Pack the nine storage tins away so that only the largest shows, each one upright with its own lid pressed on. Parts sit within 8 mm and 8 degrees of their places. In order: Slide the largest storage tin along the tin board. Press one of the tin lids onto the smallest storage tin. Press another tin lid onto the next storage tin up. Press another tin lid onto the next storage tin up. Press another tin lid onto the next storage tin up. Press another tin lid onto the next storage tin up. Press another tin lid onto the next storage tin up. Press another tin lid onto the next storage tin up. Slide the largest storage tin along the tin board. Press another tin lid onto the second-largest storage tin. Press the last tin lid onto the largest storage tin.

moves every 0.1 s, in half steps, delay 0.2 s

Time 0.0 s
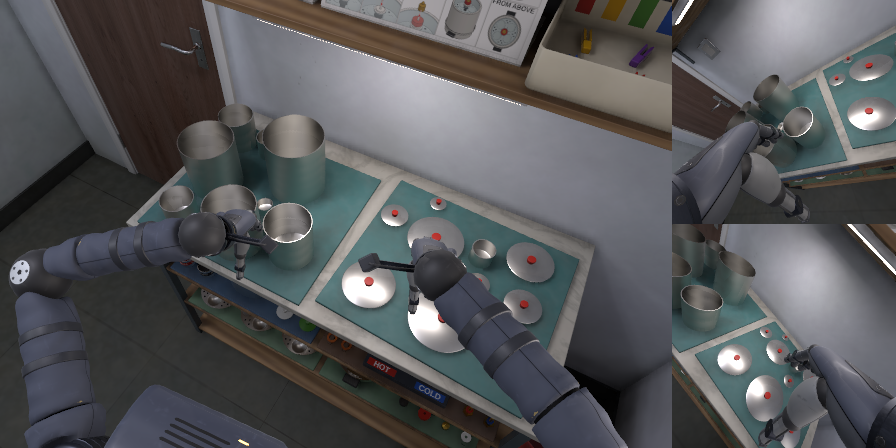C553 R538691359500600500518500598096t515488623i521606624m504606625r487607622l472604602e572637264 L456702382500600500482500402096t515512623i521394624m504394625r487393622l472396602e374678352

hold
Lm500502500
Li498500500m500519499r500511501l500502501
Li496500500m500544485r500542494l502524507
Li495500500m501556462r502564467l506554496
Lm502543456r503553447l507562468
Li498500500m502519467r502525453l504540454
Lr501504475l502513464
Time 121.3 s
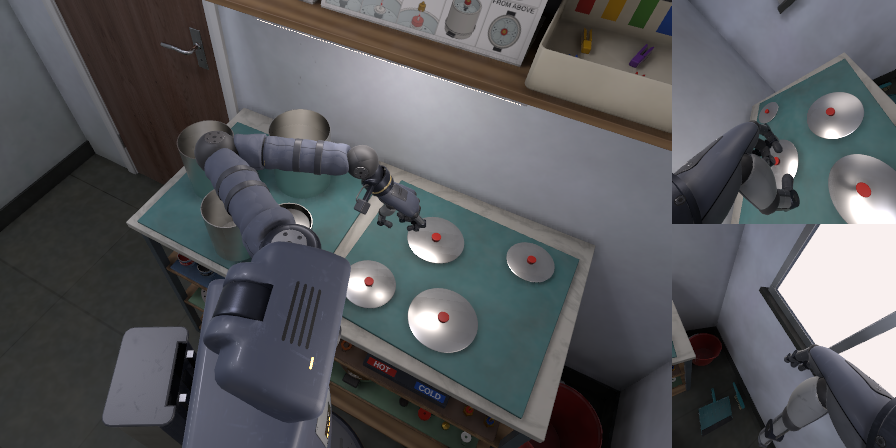C553 R589670248500600500600500503096t515488623i521606624m504606625r487607622l472604602e503617195 L543733418500600500402500520020t517478607i517429608m507457574r490460566l479461560e441680432

L595536503500494500500e601500539
L599536502500494500500e607504533
L601536501502492499500
L602536503501492497500
L602536503501492497500
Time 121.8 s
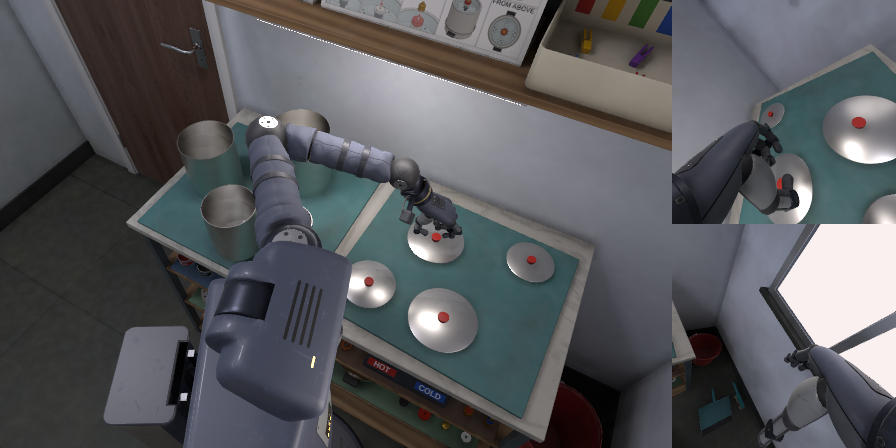C553 R589671248500600500600500503096t515488623i521606624m504606625r487607622l472604602e503617195 L568743419499600500401499514020t517478607i517429608m507457574r490460566l479461560e469679442

L602536503500492500500
L602538503500492500500
L600538504501492497500
L600538504501490497500
L600538506502490499500e602508470
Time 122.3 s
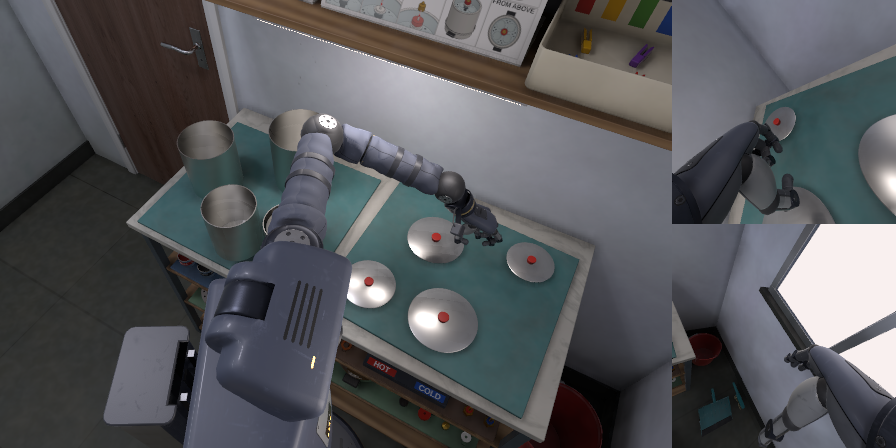C553 R589671248500600500600500503096t515488623i521606624m504606625r487607622l472604602e503617195 L596753420500600499400500507020t517478607i517429608m507457574r490460566l479461560e498679441

L600538506502492499500e601508461
L600538504501494497500
L598540504501494497500
L592538504499494498500
L577534505500494500500
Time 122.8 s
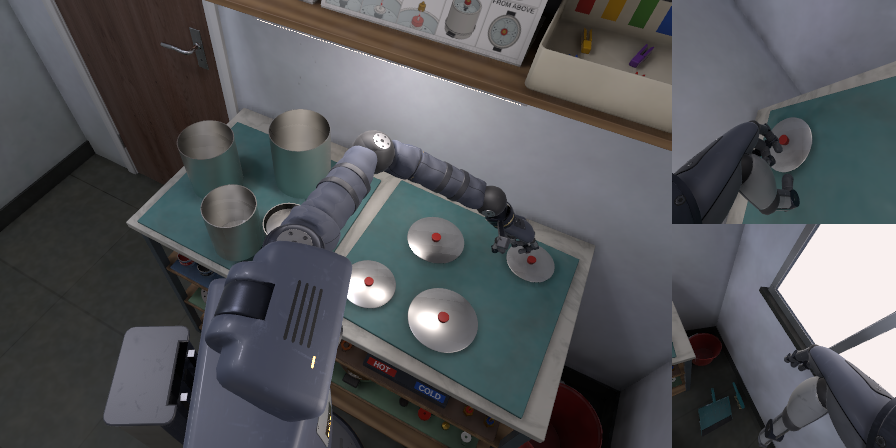C553 R589671248500600500600500503096t515488623i521606624m504606625r487607622l472604602e503616195 L623764421500600500400500500020t517478607i517429608m507457574r490460566l479461560e526684430

L558528505
L532516502501498497500
L509506503501498497500
hold
L499498503
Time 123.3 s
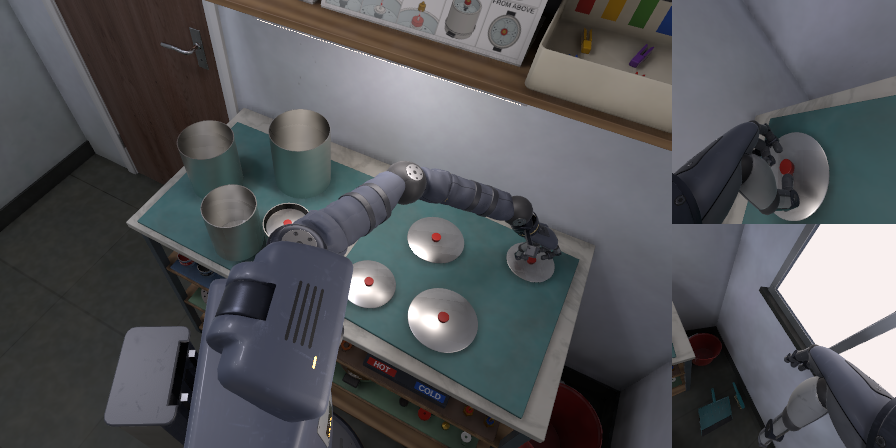C553 R589671248500600500600500503096t515488623i521606624m504606625r487607622l472604602e503616195 L636770421500600500400500497020t517478607i517429608m507457574r490460566l479461560e538692420

hold
hold
L499504504
L501506508
L500512506
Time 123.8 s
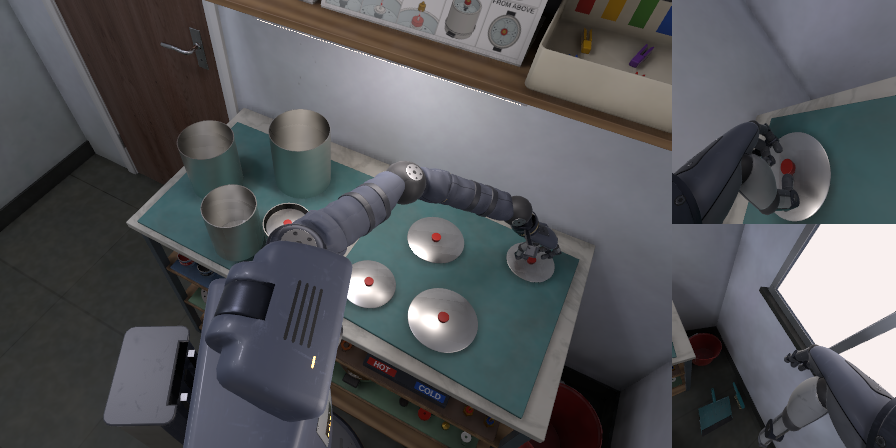C553 R589671248500600500600500503096t515488623i521606624m504606625r487607622l472604602e503616195 L636770422500600500400500497020t517478607i517429608m507457574r490460566l479461560e537692420

L499518504t500496500i500504500
L501520502t500495500i500505500
L500520500
L499514498i501505500
L500508500t501498500i501505500
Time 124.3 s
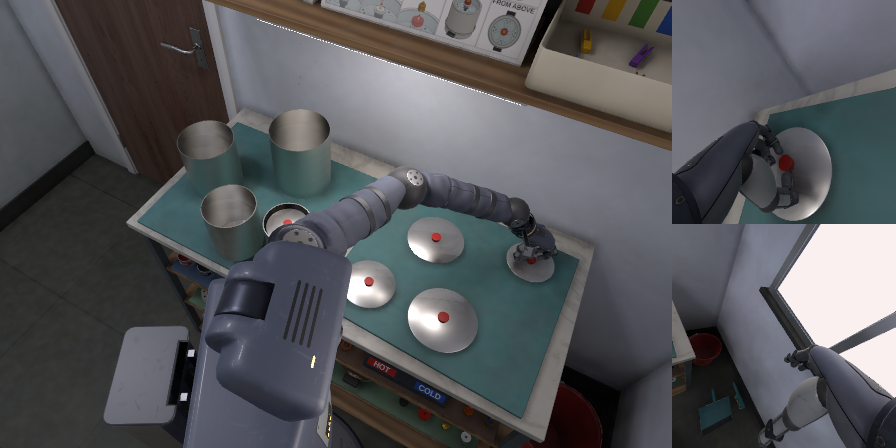C553 R589671248500600500600500503096t515488623i521606624m504606625r487607622l472604602e503616195 L636775423500600500400500497014t517474607i517433608m507457574r490460566l479461560e538695418

hold
Lt501497500i499500500
Lt500499499i500502499
Lt500495497i501506497m500500498r500500498l500499498
L500498500t500492496i502510495m500500497r500500497l501500497
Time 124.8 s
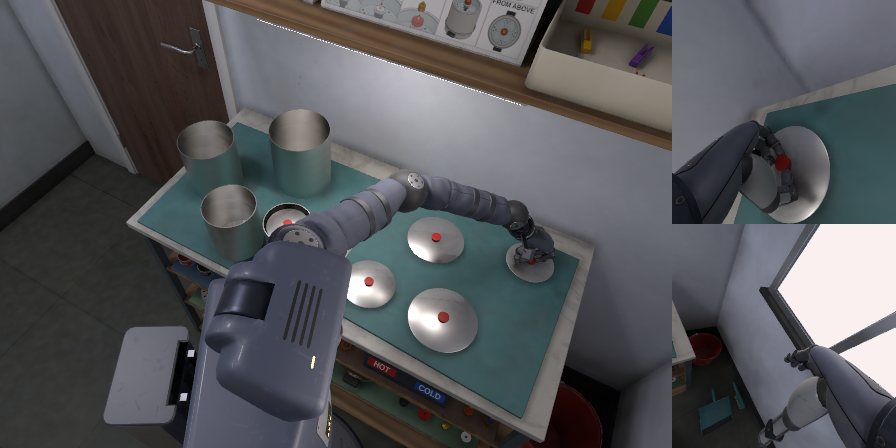C553 R589671248500600500600500503096t515488623i521606624m504606625r487607622l472604602e503616195 L636775423500600500400500497010t518471607i518436608m507457574r490460566l479461560e539696418

L500492500t501491496i502510495m500500497
L498482501t501490497i502511496m500500497r500500497l501500497
L482470497m500500497r500500497e485468526
L465462494500498500500m500500497l500500498e469454541
L451458492t501490496m500500497r500500497l500500498e456452548
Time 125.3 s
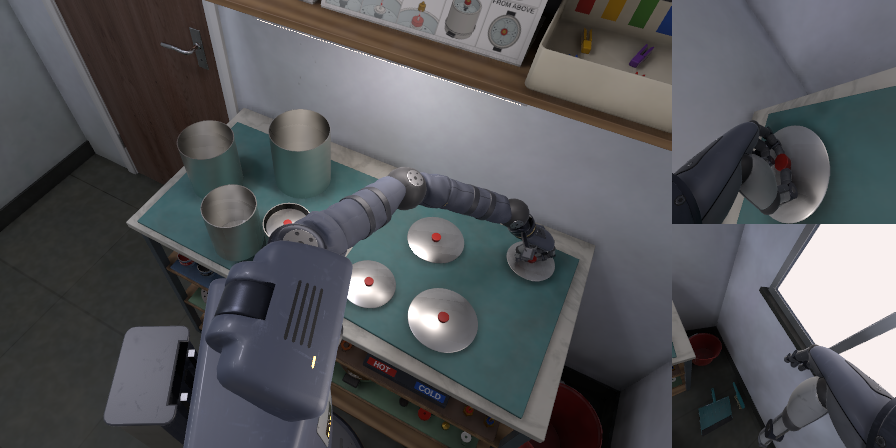C553 R589671248500600500600500503096t515488623i521606624m504606625r487607622l472604602e503617195 L634772422500600500400500497008t518470606i518438608m507456569r490460562l479461556e537692420

L445456492500498500500e448454546
L449460491m500500497r500499497l500499498
L458468493498498501500
L475482495
Lm500499498r499499498l500499499
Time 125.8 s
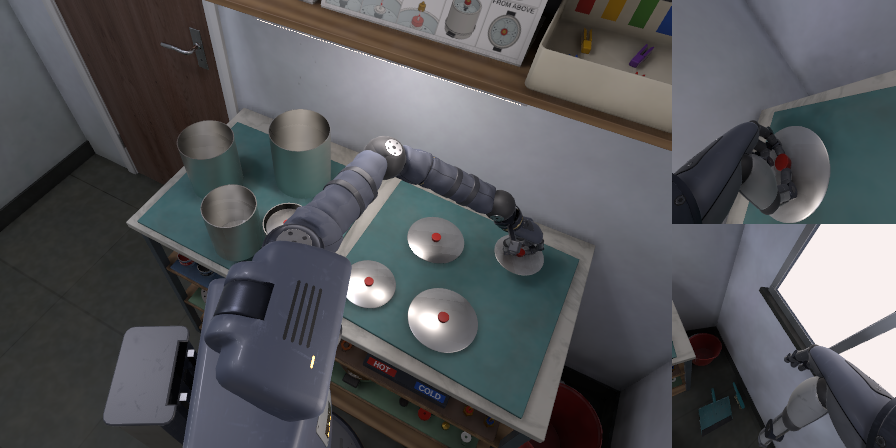C553 R589670248500600500600500503096t515488623i521606624m504606625r487607622l472604602e503617195 L622762420501600500400501495008t518470606i518438608m507456565r491459558l479460553e524682431

L501500497
hold
Lm500499499r500499499l500499499
B497500507
B492500521
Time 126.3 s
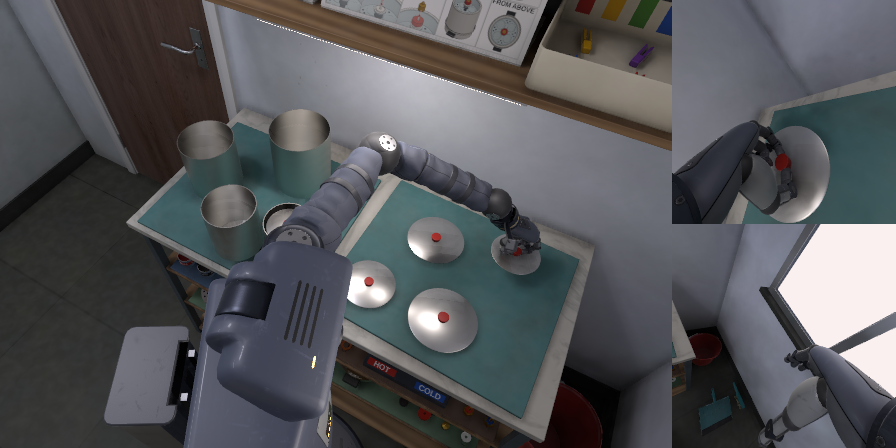C553 R589671248500600500600500503096t515488623i521606624m504606625r487607622l472604602e503617195 L621761420500600500400500495008t518470606i518438608m507455563r490458556l478459552e523682432

L497498503 B487500537
R496496506 L494498506 B483499550
B479499560
L495498504 B476498568
R498500501 B474498572
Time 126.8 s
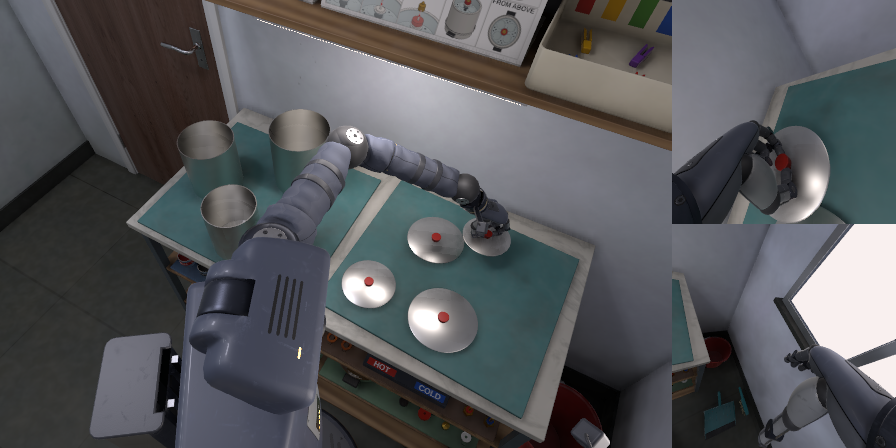C553 R589670266500600500599500517096t515488623i521606624m504606625r487607622l472604602e511616201 L595761441500600500402500481009t518470606i518438608m507455563r490458556l478458551e497682438

B474498573
B474498570
B476498566
B479499557
B483499546
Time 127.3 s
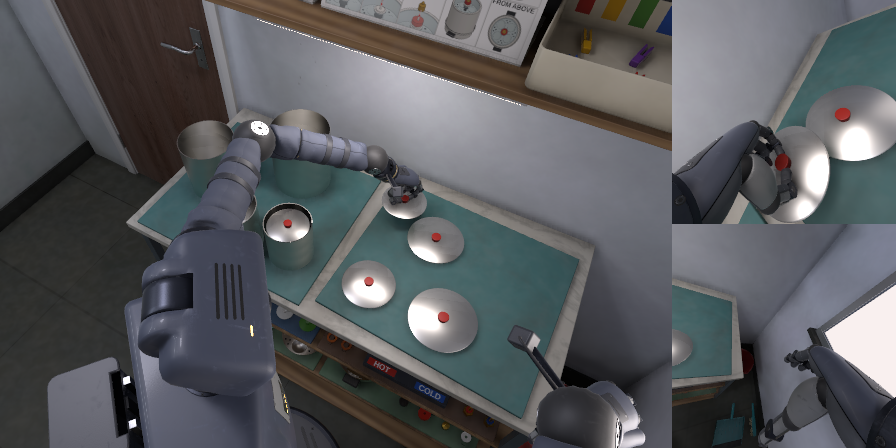C553 R580670298500600500590500543096t515488623i521606624m504606625r487607622l472604602e523616215 L539761468501600500411500455009t518470606i518438608m507455563r490458556l478458551e446682439

R503502497 L505500496 B488499534
R504502494 B493500521
L506500498501500502500
L506500500
hold
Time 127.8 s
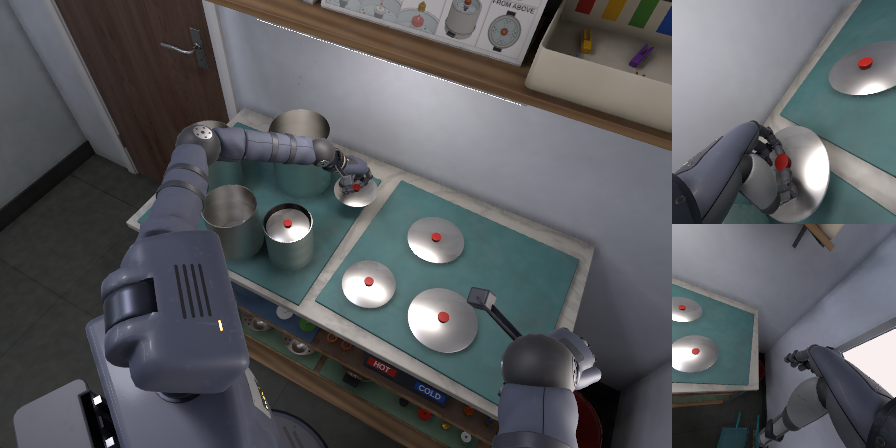C553 R574670310500600500585500552096t515488623i521606624m504606625r487607622l472604602e527616220 L515761474501600500416500446009t518470606i518438608m507455563r490458556l478458551e426682436

hold
L497500499
hold
hold
hold
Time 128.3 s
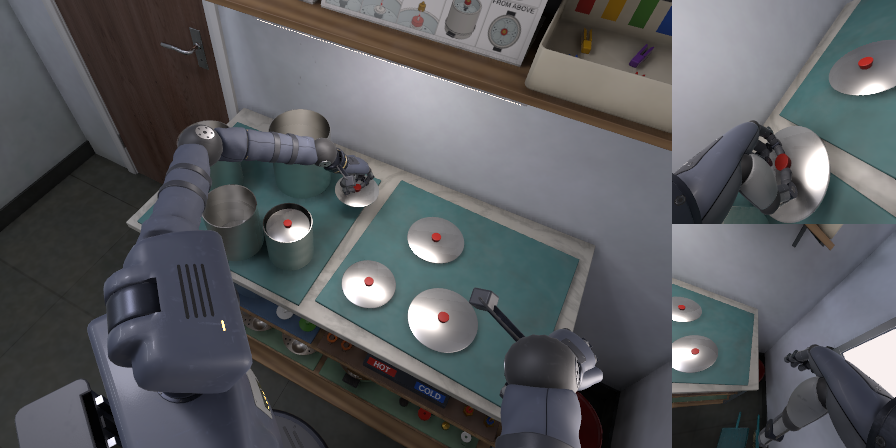C553 R575670310500600500585500552096t515488623i521606624m504606625r487607622l472604602e527616220 L516761474500600500416500446009t518470606i518438608m507455563r490458556l478458551e426682436

L487478485
L470456472t500491496i502511494r500499500
L456436460500502500500
L448424449
L442422445
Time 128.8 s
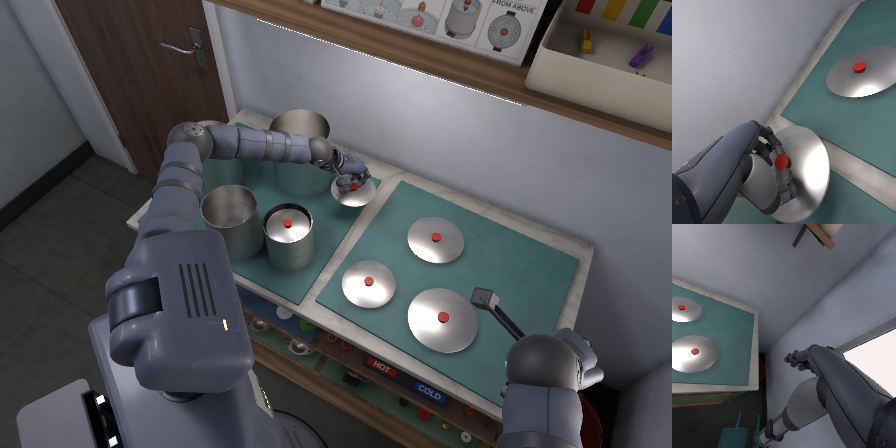C553 R575671310500600500585500552096t515488623i521606624m504606625r487607622l472604602e527616220 L511753469500600500416500446009t518470606i519438608m507455563r490457556l478458551e417679436

L440428444
L437436440498502501500
L429446436498504501500
L421466431
L418484428
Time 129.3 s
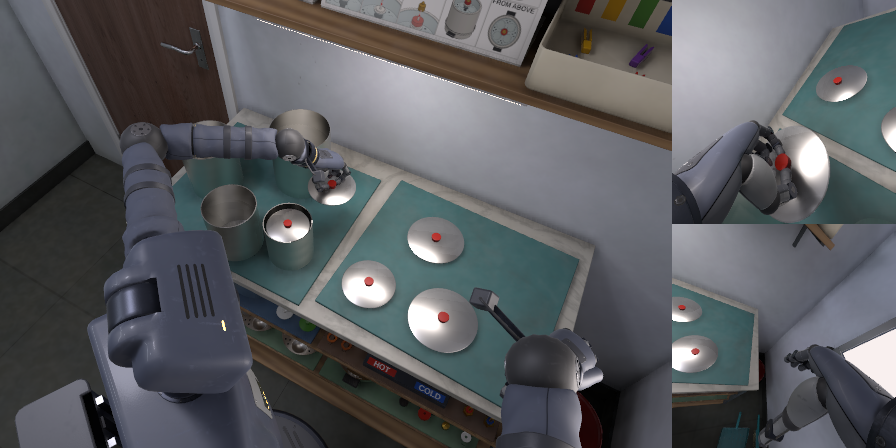C553 R575671310500600500585500552096t515488623i521606624m504606625r487607622l472604602e527617220 L494735454500600501415501447009t517470607i519438608m507455563r490457556l478458551e394677429

L418504428499502503500
L421520431e424520445
L435528441498502501500
L452526456
L473518475
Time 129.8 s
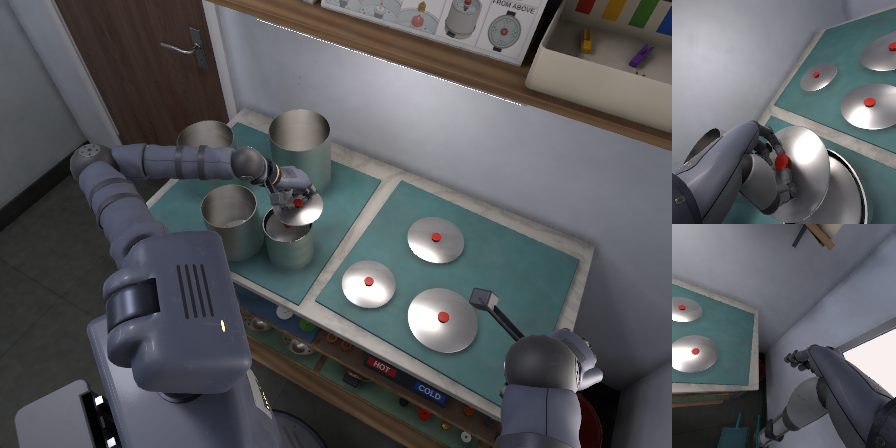C553 R575671310500600500585500552096t515488623i521606624m504606625r487607622l472604602e527617220 L473736435500600501414501448009t517470607i519438608m507455563r490457556l478458551e372681416

hold
hold
hold
Lt501489495i501513493
L497500499t502484491i503518489
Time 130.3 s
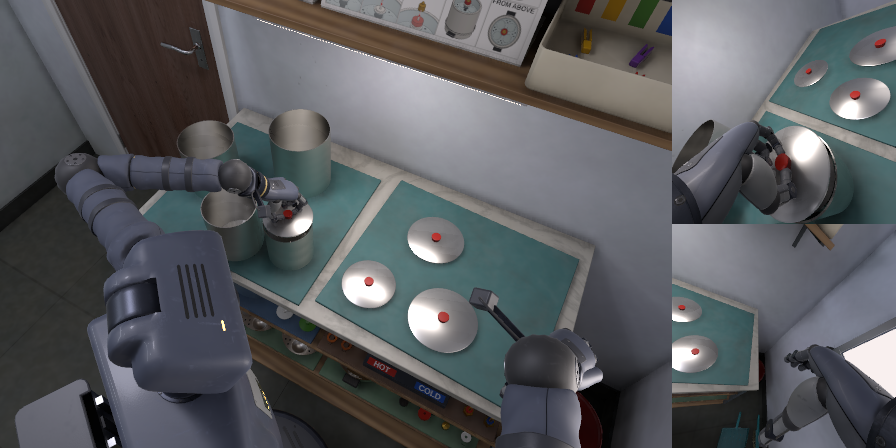C553 R575671310500600500585500552096t515488623i521606624m504606625r487607622l472604602e527617220 L470739432500600500414500449009t517470607i519438608m507455563r490457556l478458551e369681413

L497502497t502483491
L498504494t502481491i504520489
L500504494
L499506496
L499508498
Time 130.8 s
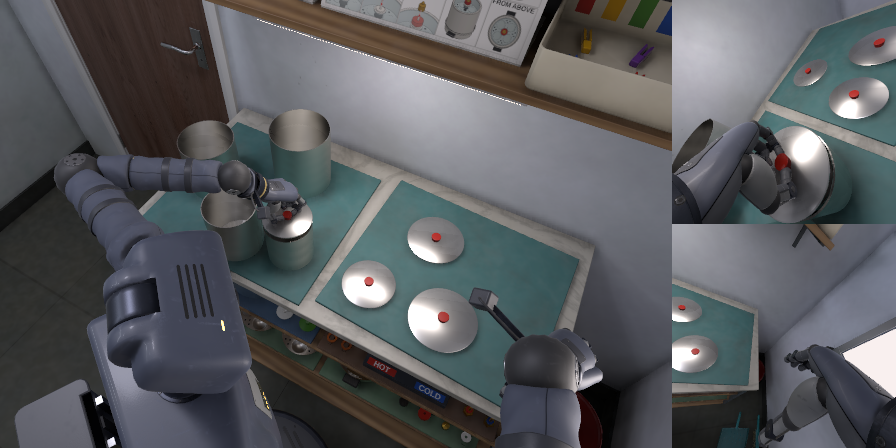C553 R575671310500600500585500552096t515488623i521606624m504606625r487607622l472604602e527616220 L470739431500600500414500449008t518469606i518438608m507455563r490457556l478458551e369681413

L500510500
L500512500
L500512500
L500510500
L500510500
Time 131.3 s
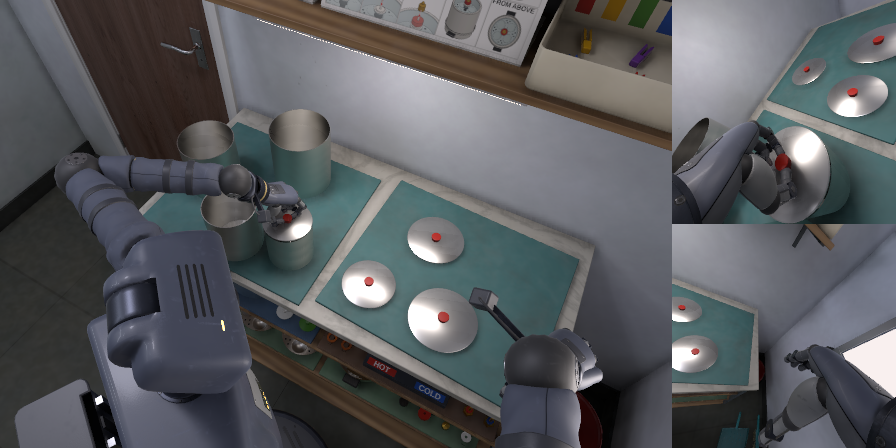C553 R575671310500600500585500552096t515488623i521606624m504606625r487607622l472604602e527616220 L470742431500600500414500449008t518470607i518438608m507455563r490457556l478458551e369681413

L500514500500500500500
L498518501
L498522501
L498528501
L498532501
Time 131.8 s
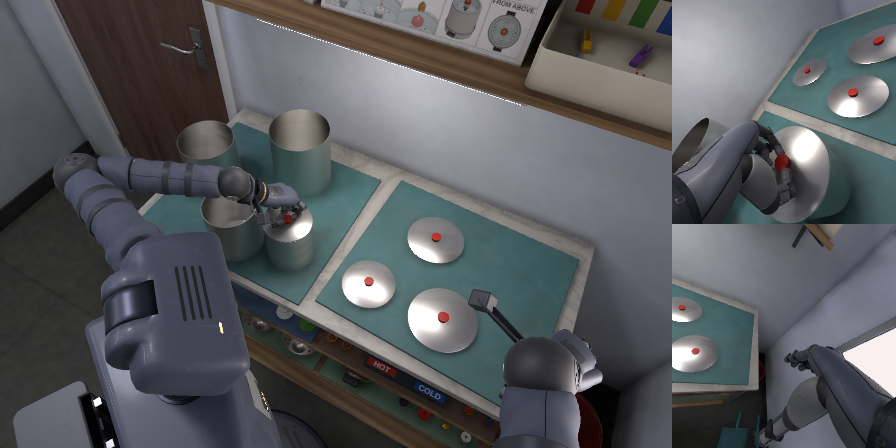C553 R574670309500600500585500552096t515488623i521606624m504606625r487607622l472604602e527616220 L470743431502600501414502449008t518470606i518438607m507455563r490457556l478458551e369681413

L498536501
L504504505500500500500
hold
hold
hold
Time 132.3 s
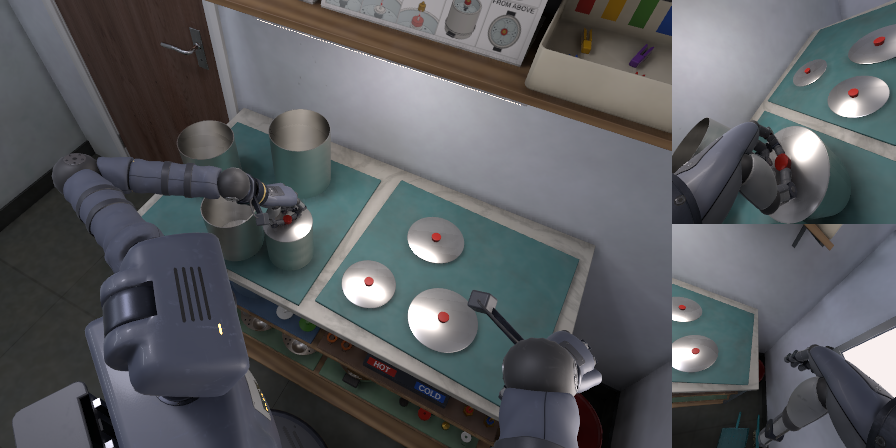C553 R575671310500600500585500552096t515488623i521606624m504606625r487607622l472604602e527617220 L470743432503600502414503449008t518470606i518438608m507455563r490457556l478458551e369681413

hold
hold
L503498503
L503492503
L503486503
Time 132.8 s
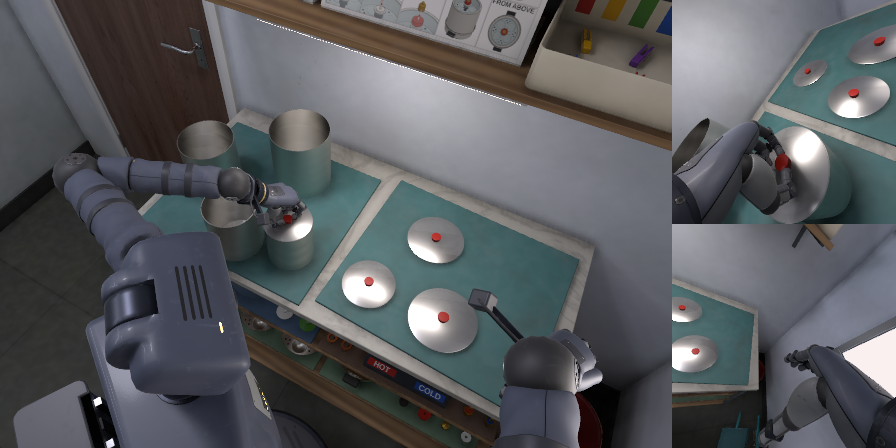C553 R575670309500600500585500552096t515488623i521606624m504606625r487607622l472604602e527617220 L470743431502600502414503449008t518470606i518438608m507455563r490457556l478458551e369681413

L501478502500500500500
L499470498t502481489
L501466496
R499500498 L499476498
L500484500
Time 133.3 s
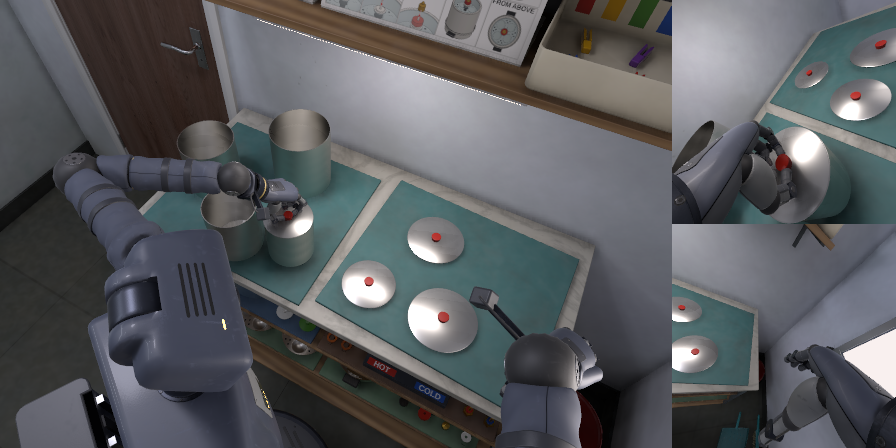C553 R575670310500600500585500552096t515488623i521606624m504606625r487607622l472604602e527617220 L470738432502600501414502449008t518470607i518438609m507455563r490457556l478458551e368681413

hold
R499500498
hold
hold
hold
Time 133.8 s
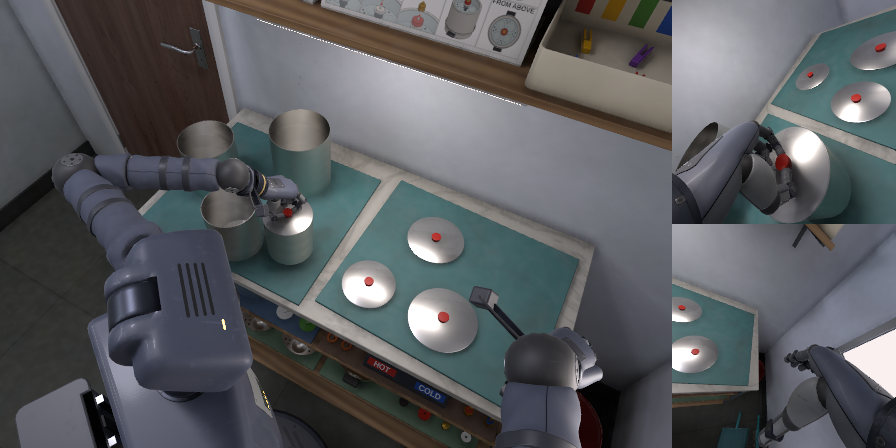C553 R575671310500600500585500552096t515488623i521606624m504606625r487607622l472604602e527616221 L470737432502600501414503449008t518470607i518438609m507455563r490457556l478458551e368681412

L501494497
hold
hold
hold
hold
